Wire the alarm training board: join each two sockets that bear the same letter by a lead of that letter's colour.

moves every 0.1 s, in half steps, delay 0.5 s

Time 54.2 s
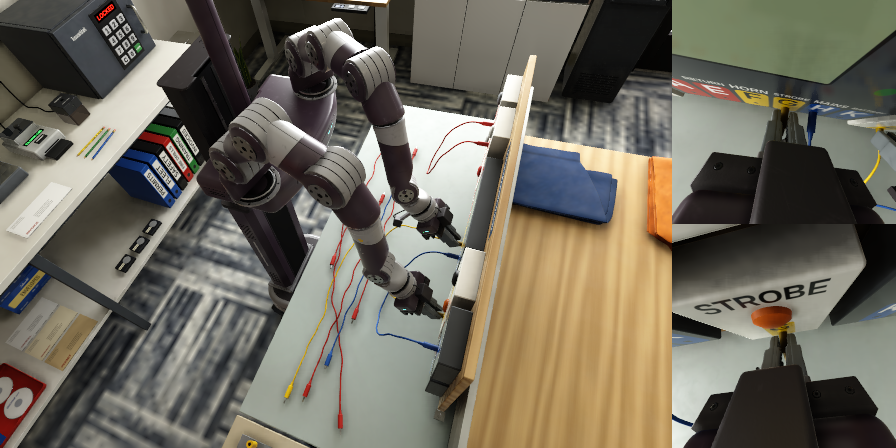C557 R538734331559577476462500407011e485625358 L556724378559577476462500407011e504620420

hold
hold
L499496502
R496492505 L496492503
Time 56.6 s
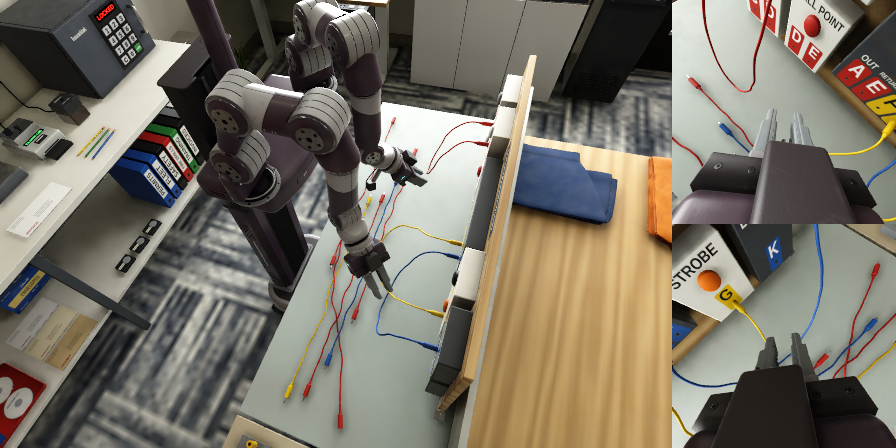C557 R505721342532577444413500451023e481608377 L539717430562577516527499404023e498605428

R475508510498538499500 L503514577502462501500
R475508510500538500500 L501514576502462501500
R474510507500538500500 L499514575500462500500
R474512507499536502500 L500516573501462498500
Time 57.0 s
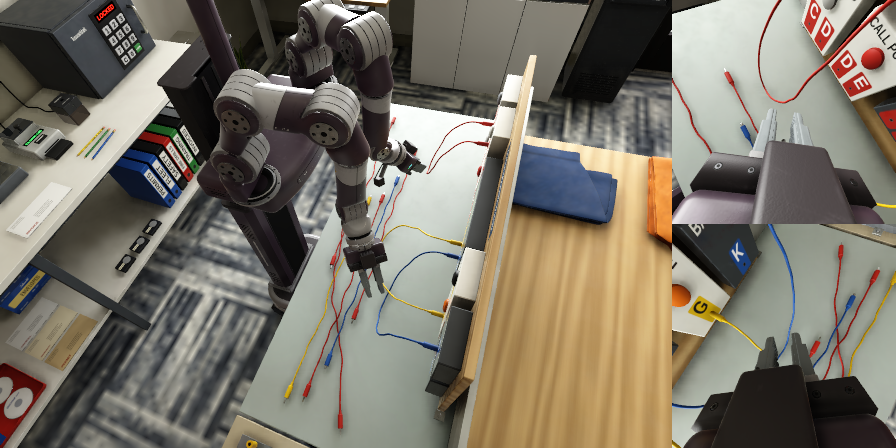C557 R500723343516577438403500476023e486610381 L540720446555577534553500415023e504608430

R474516507499536502500 L502518574501462498500
R475520506500532500500 L503524568500468500500
R477528502500526500500 L502532556500474500500
R483528498500518500500 L501534538500484500500
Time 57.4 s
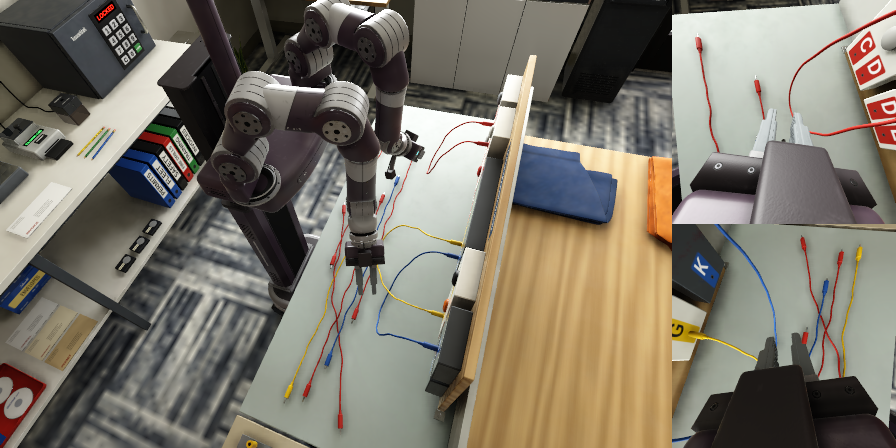C557 R495725345497577436400500504023e490612384 L540724462542577548575500433023e513611436

R491524496 L501526521
R495518496 L498518508
R495512497 L498510504501500498500
R496506500 L499506502
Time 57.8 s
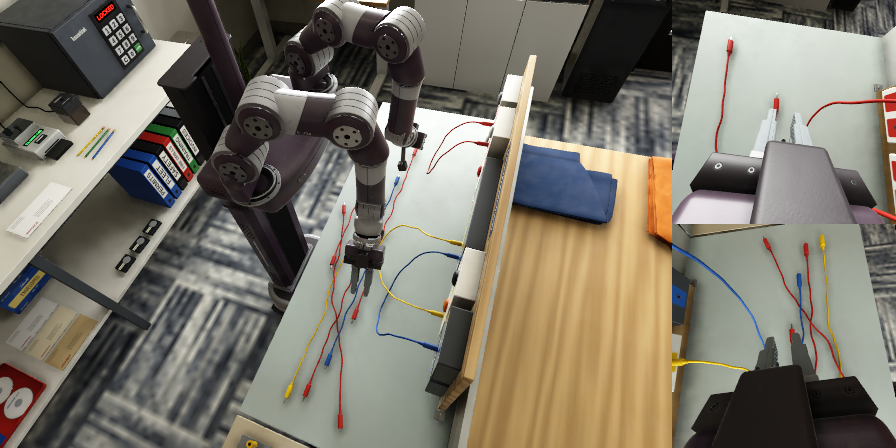C557 R490728346481577439405500530023e494616384 L541728477528577557590500455023e522615444

R498502499
L500502500
hold
R497500501
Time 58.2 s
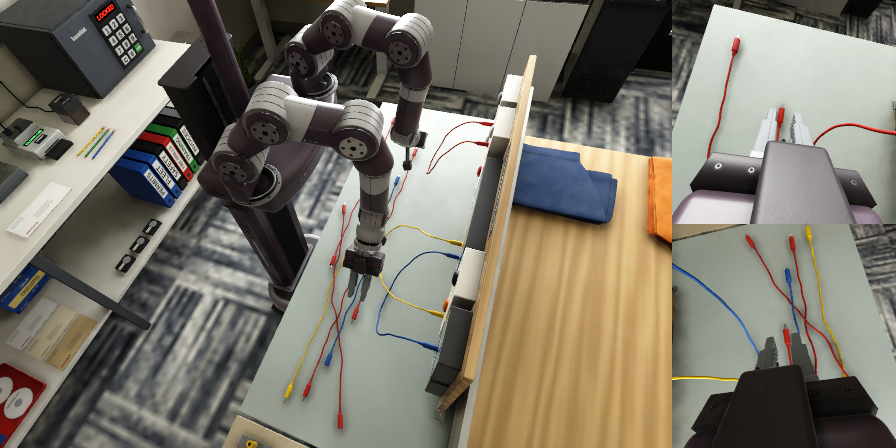C557 R488734345476577441407500537023e496622382 L542734482524577559593500462023e527621447

L497498501
hold
hold
hold
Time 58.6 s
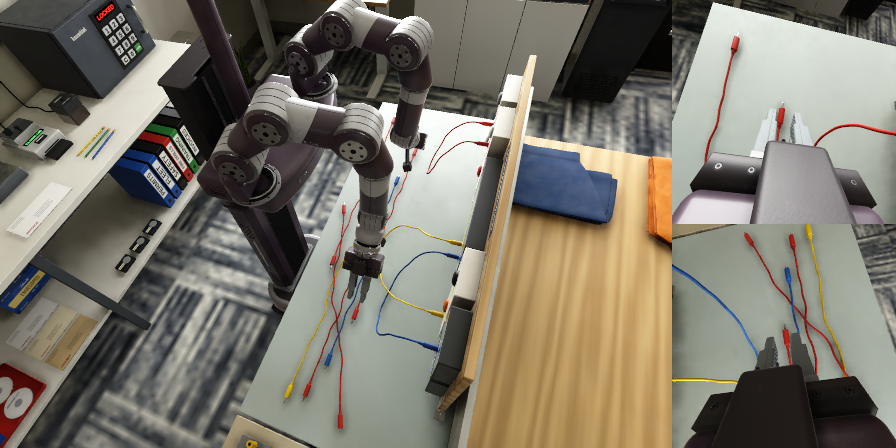C557 R488735345476577441407500537023e496623382 L542735483524576560593500462023e527623447

hold
hold
L498498499
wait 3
R498506499 L499506502
R497514496 L498514504
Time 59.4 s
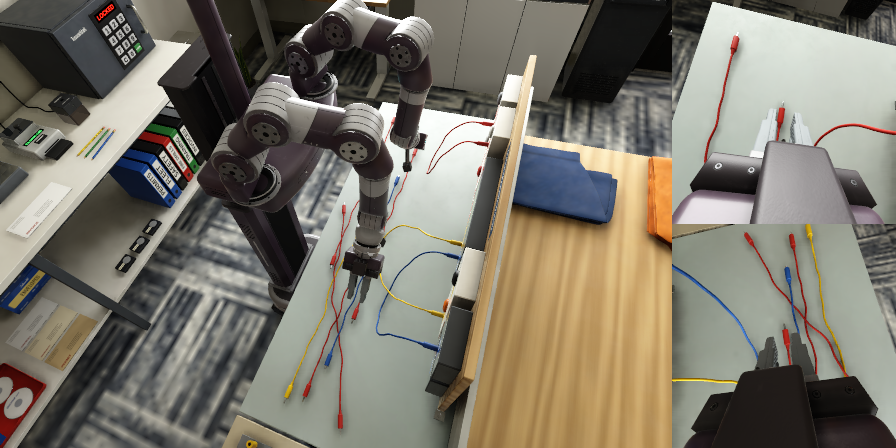C557 R488735345476577441407500537023e496623382 L542735483524576560593500462023e527623447

R495528493 L499528506
R494540490 L500540509
R495546488 L502546510
R496544489 L502542510
R497532492 L500532509
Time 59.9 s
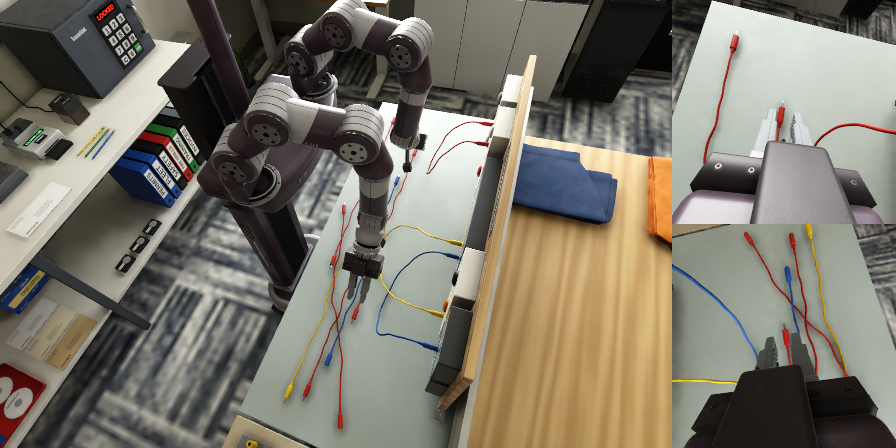C557 R488736345476577441407500537023e496624381 L542736483524576560593500462023e527623447

R500520496 L499520506
R501512498 L498512504
R500508500 L497508501
R497506501 L498508499
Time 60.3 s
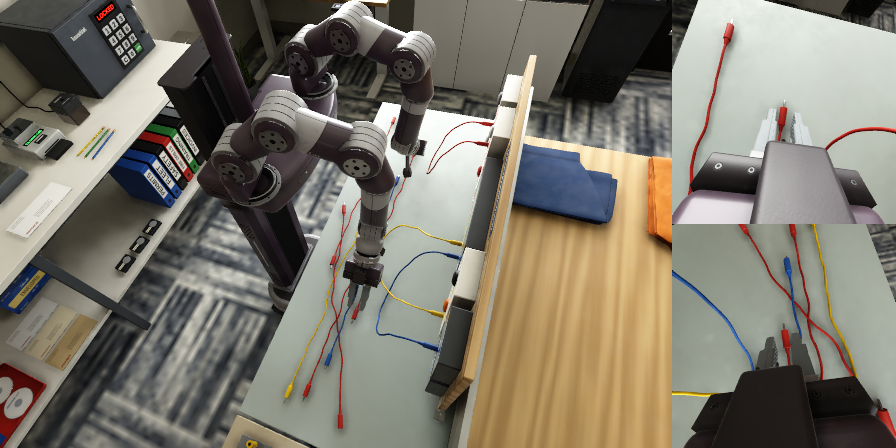C557 R487745342475577441407499538023e497631379 L542745484524576560593500462023e529631447

R497506501500502500500 L498506499
L500504500
R500502500
hold
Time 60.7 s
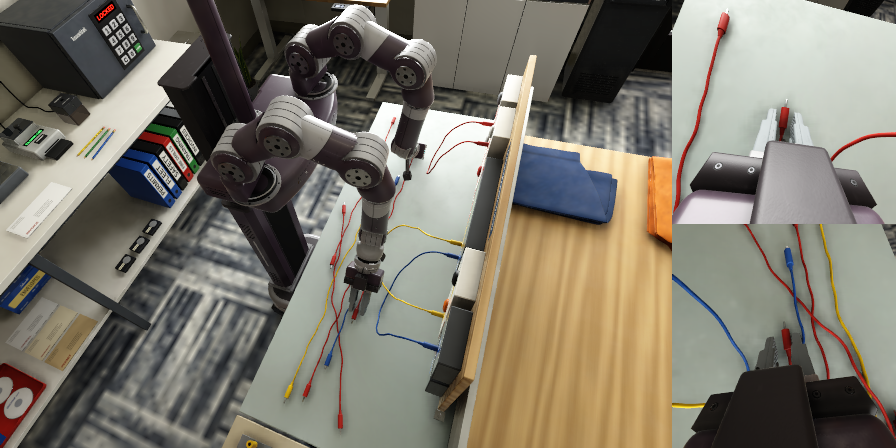C557 R487750341476577440407500537023e498637378 L543749485524576560593500462023e531637448

hold
R500502500501500498477 L500504500498500499477
hold
L503504499498500499500
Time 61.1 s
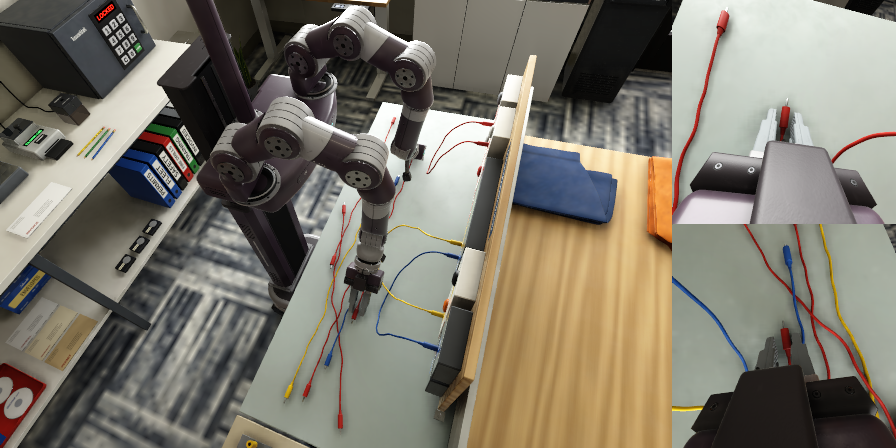C557 R487750341475576441408500538023e498638378 L542750485524576560593500462023e531638448

hold
R496496503 L503500499
R498488504 L501492498
R502468505498498499500 L500474496496502498500
R503446512497496496500 L495452491499506497500
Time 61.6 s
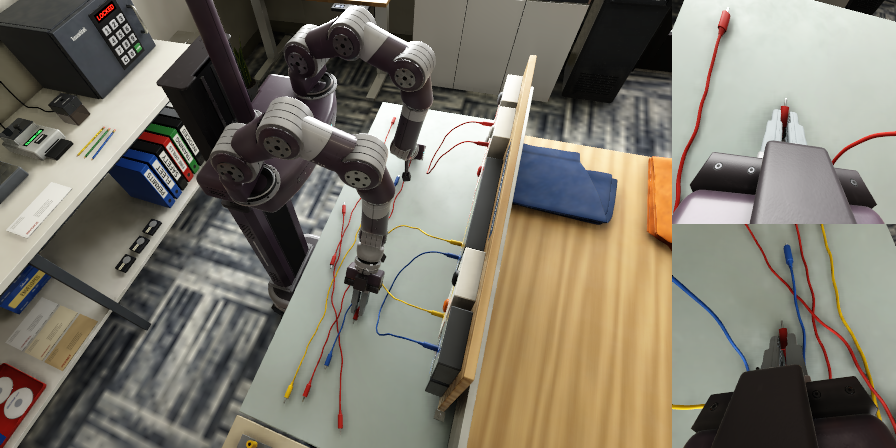C557 R488750341476577441408501538011e498638378 L542750485524576560593500462011e531638448

R510432520498488495500 L496446489500514496500
R520424528499478493500 L501454489500524496500
R526424533497468492500 L505464489499532497500
R530428535497464492500 L507474490499536497500
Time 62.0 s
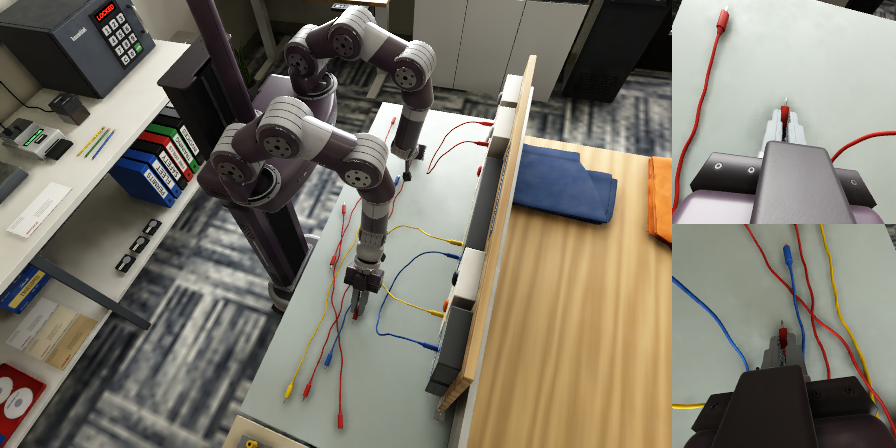C557 R488750342476577441408500538011e498637378 L543750485524577560593500462010e530637448

R532436540499462493500 L507482490497538496500
R535442546499462493500 L507484490496538498500
R540452555499462493500e465456550 L507484490498538499500e504490515
R544464566500462491500 L507482490499536497500
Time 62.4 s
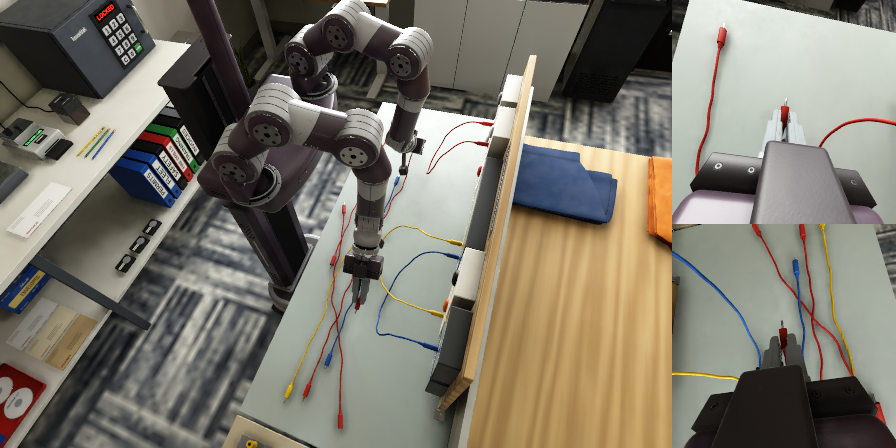C557 R490737346484577438405504529011e495624383 L542740483532576556588497453010e527628447

R549476577502462492500 L505484489497536496500
R554488591503462490500 L505484489496538498500
R559498598503462490500 L505484489496538498500
R559504602504464491500 L507484490496536498500
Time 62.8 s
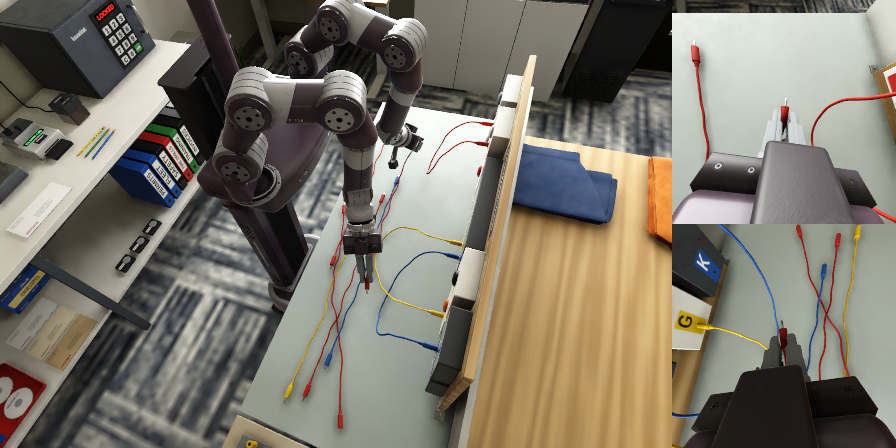C557 R497723354506576436401510503011e489611392 L544736480547577544572495431011e525624449

R561506603507464490500 L505484489496536498500
R560504605507462490500 L503482488498538499500
R560504605507462490500 L503482488496538498500
R560506605507462490500 L505484489496536498500
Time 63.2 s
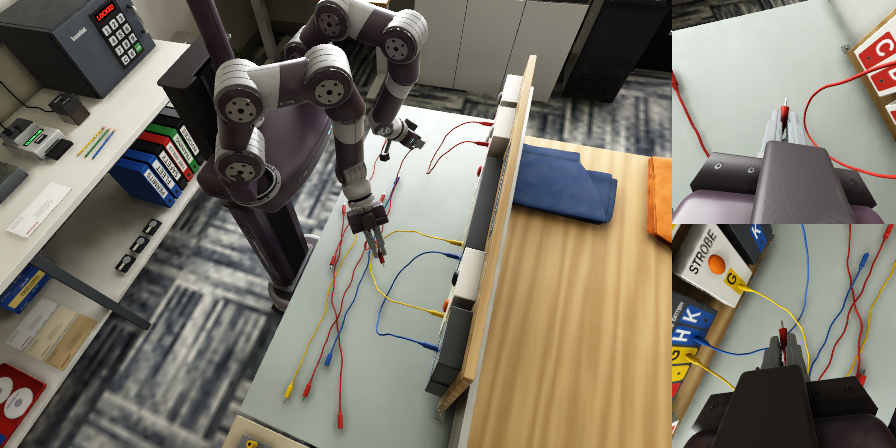C557 R507717370528575440404516476011e484606404 L546732478558576528550493414011e525622454

R560506605508462493500 L508486488496536500500
R560506605508464493500 L511486486497538501500
R564510602510464494500 L518490482497538501500
R569516596511464492500 L525494481496538500500
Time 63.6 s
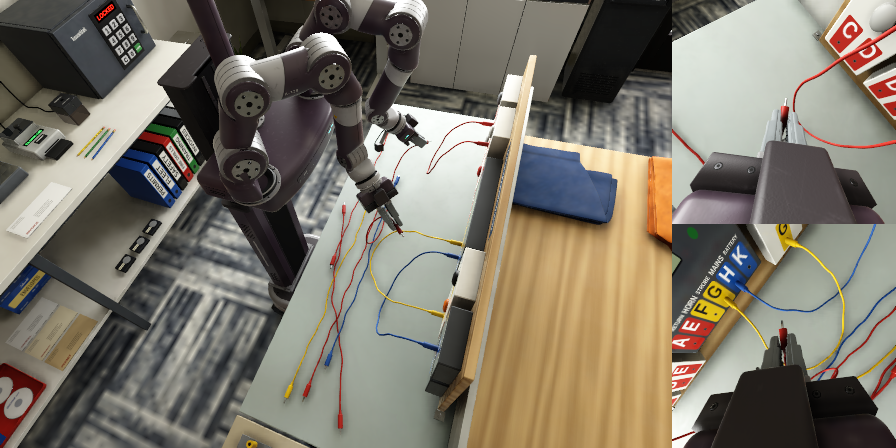C557 R519718392547574452415523452011e482608416 L547729476564576510525491404011e527619463

R577526584510464494500 L541504475496536500500
R583534572510466494500 L561516470495532502500
R588540556512470495500 L577526464495526502500
R591542542511472496500 L585530463495520502500
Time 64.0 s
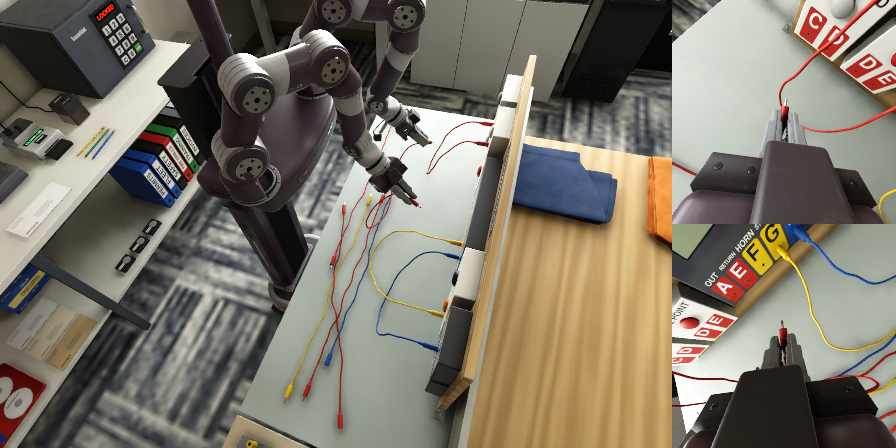C557 R532719414562573470432530433011e481611424 L549726473564576491499489401011e529616476

R585538530508478497500 L581526466495514502500
R574528521505486498500 L569518473
R556516512 L549510482500502500500
R536506504501498498500 L530504488
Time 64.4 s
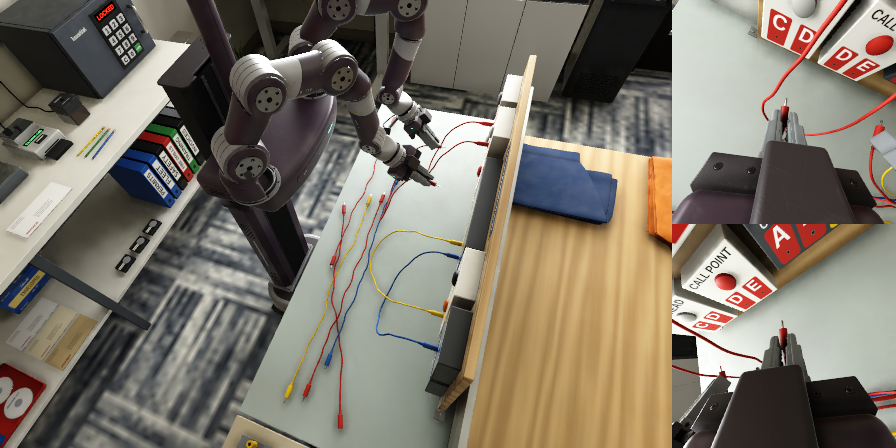C557 R548725432570571490452537421011e486620426 L558727468559576472473486405011e531616484

R520500501 L518500491
R512498497 L510498494
L504500495
R502500496 L504498497
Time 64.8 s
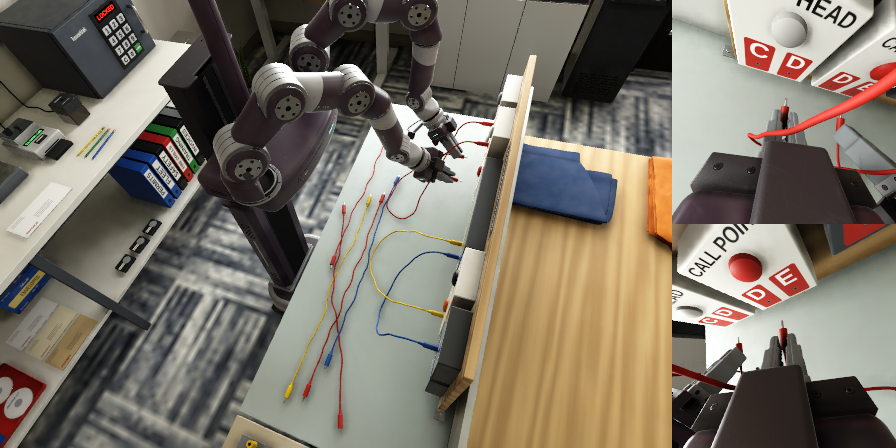C557 R567733439571570505465542416011e493633423 L575733462554576463463482409011e536621482

R501498498
hold
L498498499
hold
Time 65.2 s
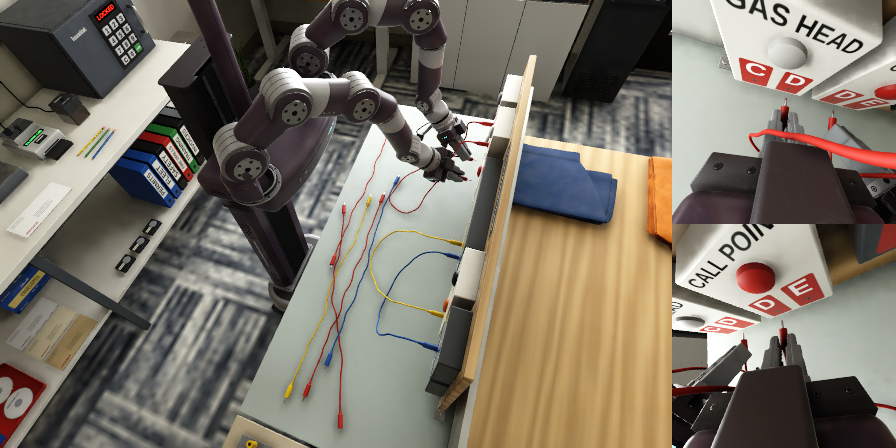C557 R573734440572569506466542416011e496636423 L581734460554576463463483409011e537623481

R499498497
hold
hold
hold
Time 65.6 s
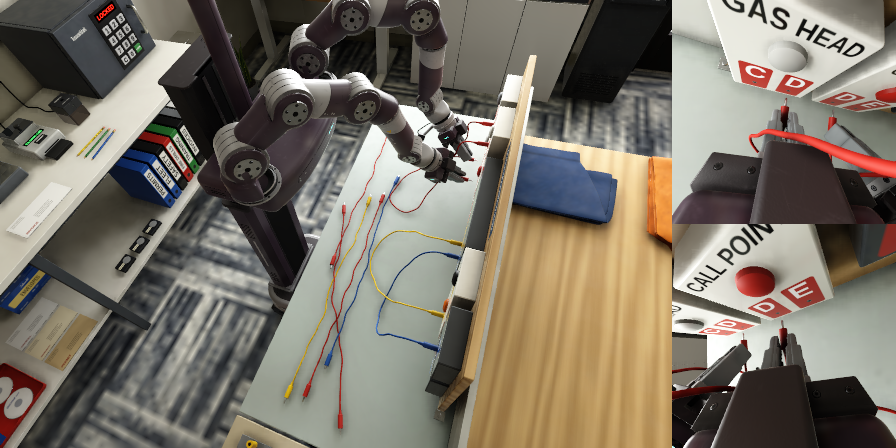C557 R573734440572570506466542416011e496636423 L581734460554576463463483409011e537623481

hold
R496496498 L497496496
hold
R496498498
hold
R496498498
R498498499
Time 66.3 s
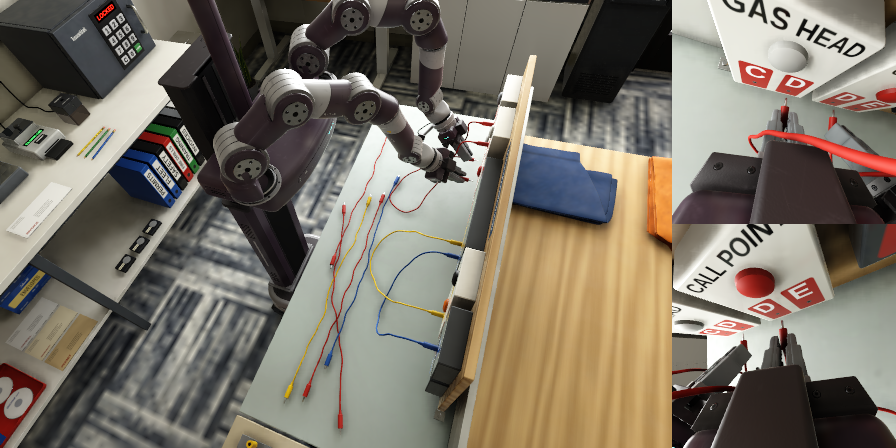C557 R573734440572570506466542416011e496637422 L581734460554576463463483409011e537623481

R502498501 L501498498
R506498501 L505498498
R512498499 L509498495
R513498495 L510498494
R512500493 L510498494
R512498493 L510498494
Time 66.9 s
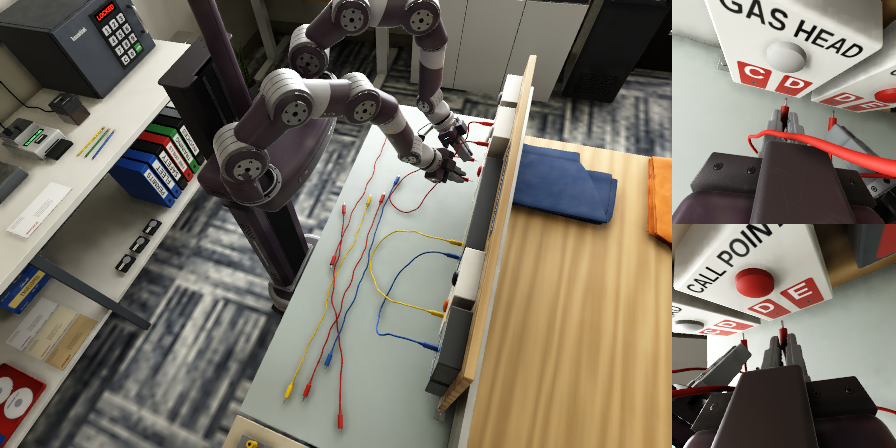C557 R573734439572569506466542416011e496636422 L581734459554576463463483409011e537623480

R512496493 L510498494
R517496493 L510498494
R517496493
hold
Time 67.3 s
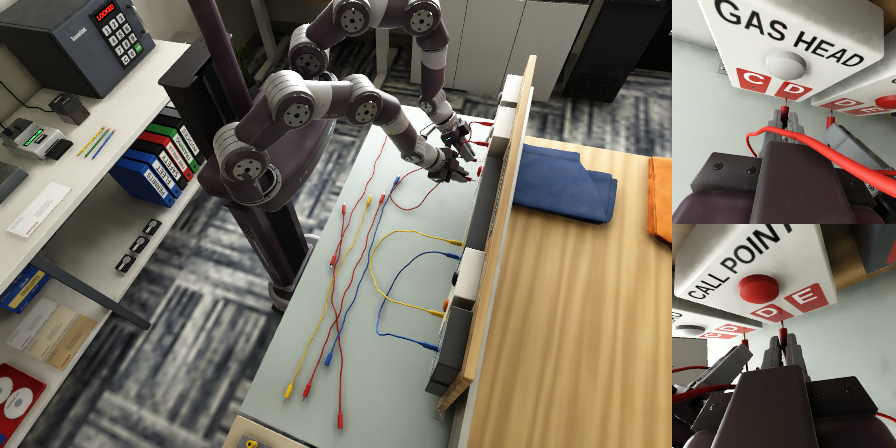C557 R576734440572570506466542416011e497637422 L584734459554576463463483409011e538623480

hold
R509492495 L506498496
R501492498
R495494502
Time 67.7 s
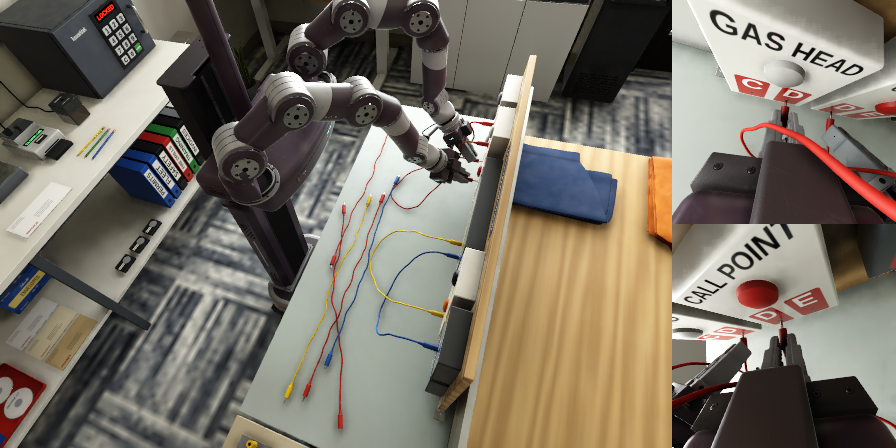C557 R577734439570571506466542416011e498638421 L585734458554576464463482409011e538624479

R492496503
hold
hold
R498496499
R504496497
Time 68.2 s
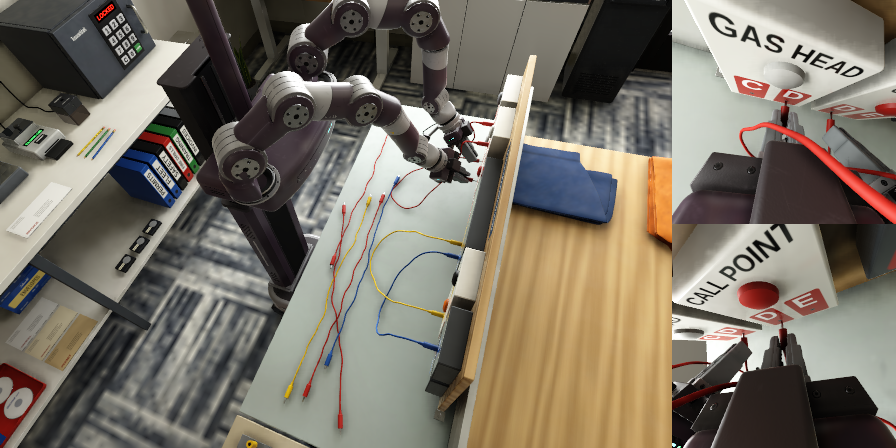C557 R576734439571570506466542416011e498638421 L585734458554576463463482409011e538624479

R510498494
R510498494
R507496495
hold
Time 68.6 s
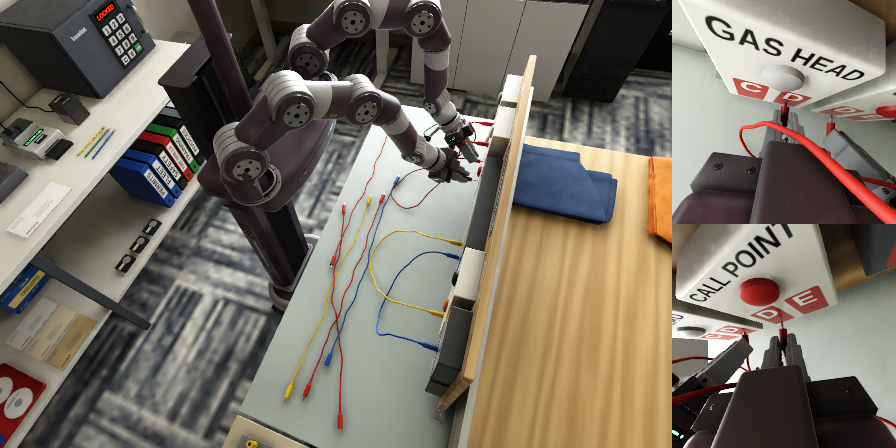C557 R576733439572569506466542416011e497637422 L586735458554576464463482409011e538624479

hold
R514498494 L512498495
R526498488 L523498489
R529500485 L529498485
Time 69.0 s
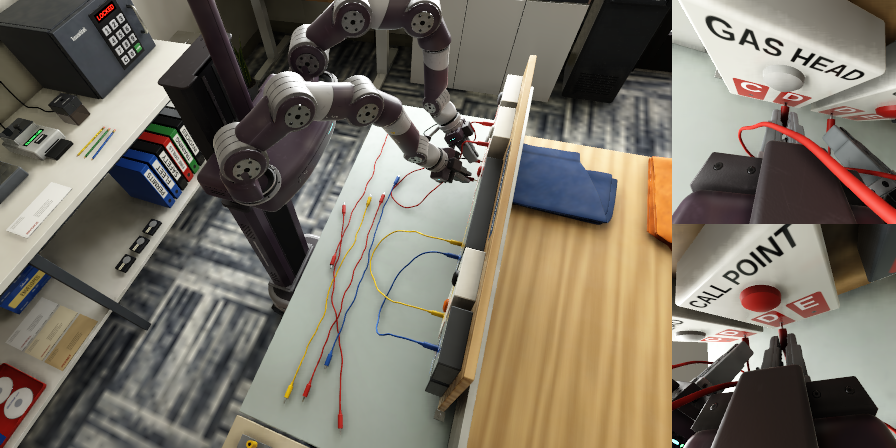C557 R577733439571570506466542416011e498638421 L586735458554576463463482409011e538624479

R532498484 L534496485
R531496486 L534496485
R526496488 L528498487
R526498488 L526500488
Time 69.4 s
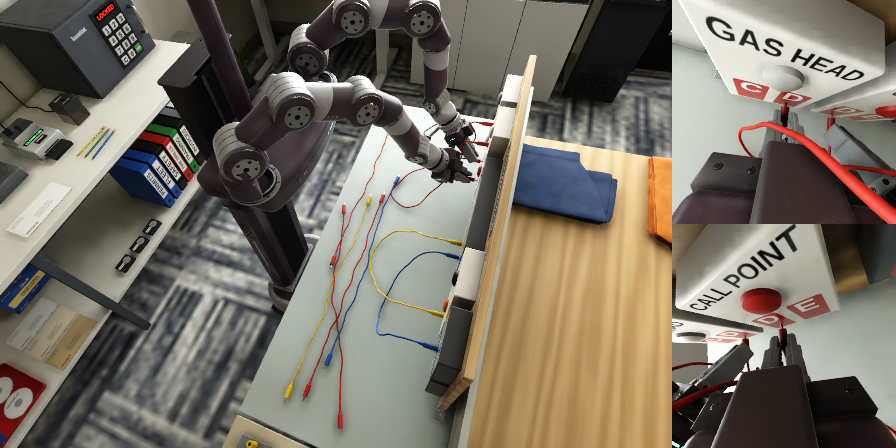C557 R578733439571570506466542416011e498638421 L586735458554576463463482409011e538624479

R523502489 L526502488
R517500493 L522502491
R510498494 L517500493
R504498497 L509498495
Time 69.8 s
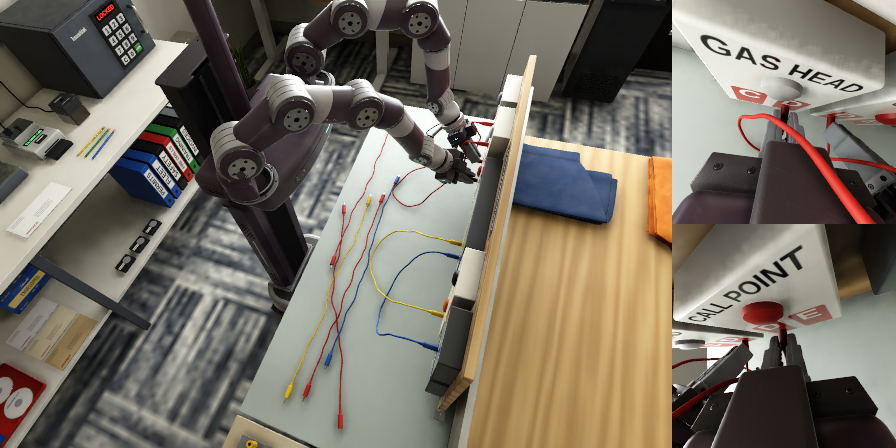C557 R580733438570571507466542416011e500640420 L587734457552577464463482409011e539625478

R496498498 L504498497
R494498499 L499498497
R491498500 L496498498
hold
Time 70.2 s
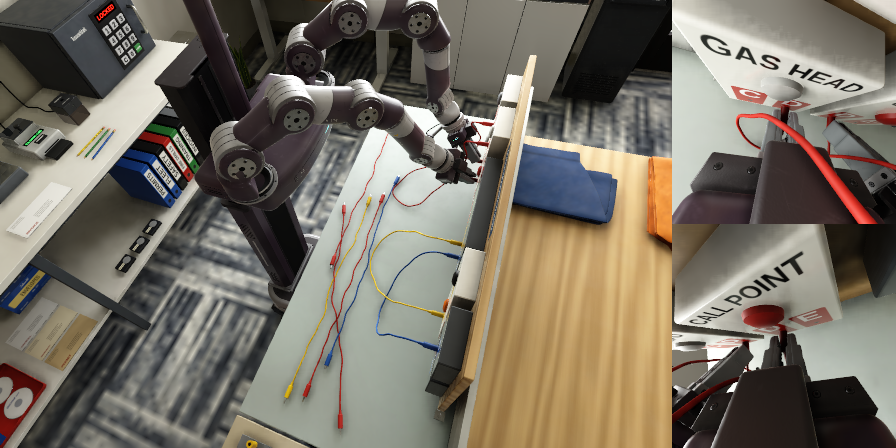C557 R581733438571570506466542416011e500640420 L587734457553577464463482409011e539625478

hold
R491498500500500500512 L496498498499500497512
hold
L496498500500500500500
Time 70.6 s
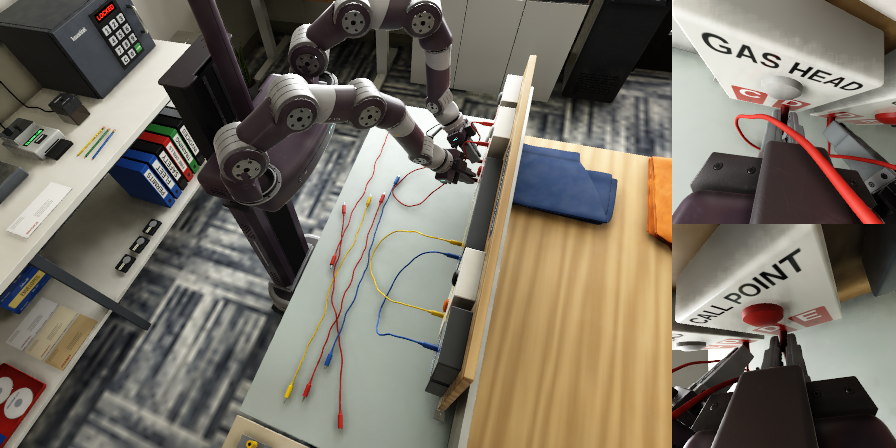C557 R581733438572569506466542416011e499639420 L587734457554576464463483409011e539624479

hold
R494494499 L496496500
R487488498 L492490503
R475476497499500502500 L482478509
